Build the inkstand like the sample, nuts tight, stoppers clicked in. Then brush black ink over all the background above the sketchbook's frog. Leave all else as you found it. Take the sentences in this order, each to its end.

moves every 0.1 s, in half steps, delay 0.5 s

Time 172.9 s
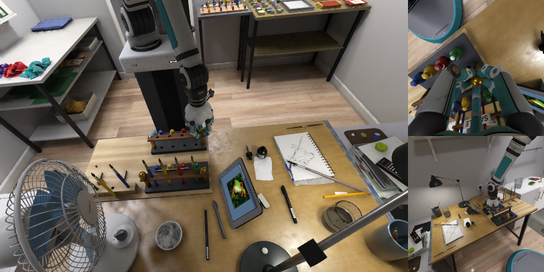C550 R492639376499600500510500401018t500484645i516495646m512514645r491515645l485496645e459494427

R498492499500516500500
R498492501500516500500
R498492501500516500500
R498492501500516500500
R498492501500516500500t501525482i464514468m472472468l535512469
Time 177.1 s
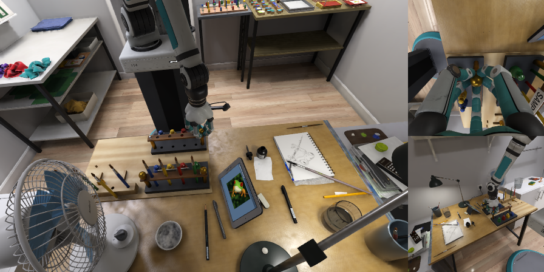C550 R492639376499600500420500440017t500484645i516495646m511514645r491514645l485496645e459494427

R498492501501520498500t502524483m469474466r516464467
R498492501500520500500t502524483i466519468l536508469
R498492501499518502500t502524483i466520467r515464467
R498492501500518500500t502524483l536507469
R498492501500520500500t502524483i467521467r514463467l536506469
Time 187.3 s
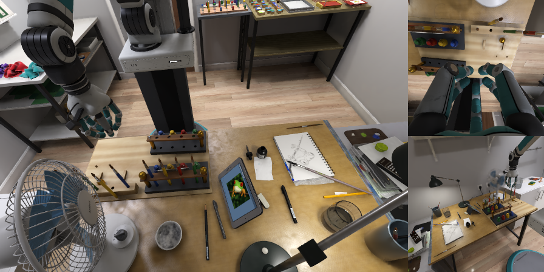C550 R421601347500600500434500575026t500478647i520493647m513517647r488517647l480493647e428485434

R466516474
R484524489500502500500
R496530499
R499530502
R499524502
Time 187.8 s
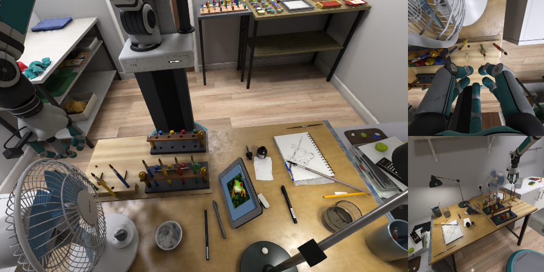C550 R400602330500600500443500582026t500478647i520493647m513517647r488517647l480493647e419495420

hold
hold
hold
hold
hold
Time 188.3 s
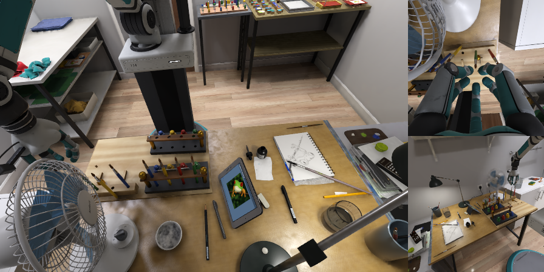C550 R395609326500600501445499584026t500478647i520493647m513517647r488517647l480493647e417500414

R501498502
hold
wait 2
R502512501
R502528499
R501538498
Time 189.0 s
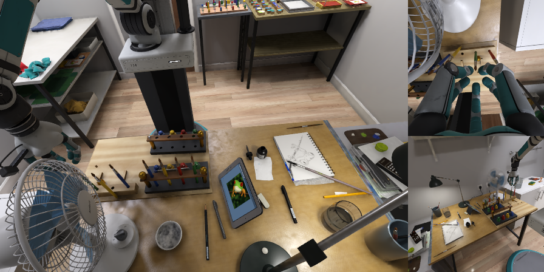C550 R396610326500600500445500584026t500478647i520493647m513517647r488517647l480493647e417500414

R500540500
R499544502
R499544502
R499540504
R499534502
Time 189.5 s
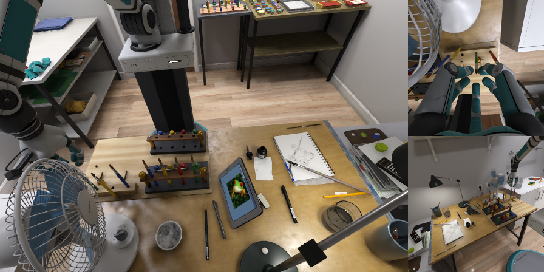C550 R396615325500600501445500584026t500478647i520493647m513517647r488517647l480493647e416502412

R499526502
R499520502
R499516502
R499516502
hold
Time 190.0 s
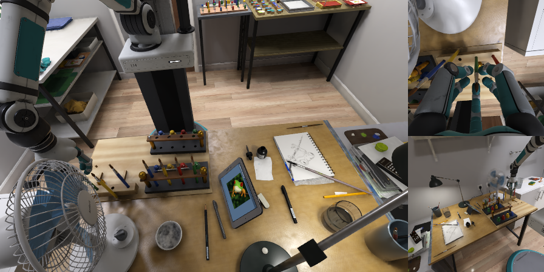C550 R396627325500600501445499584026t500478647i520493647m513517647r488517647l480493647e415506408

hold
hold
hold
Rt500502500i498501500m499498500r501498500l502501500
Rt500505500i495502500m497496500r503496500l505502500
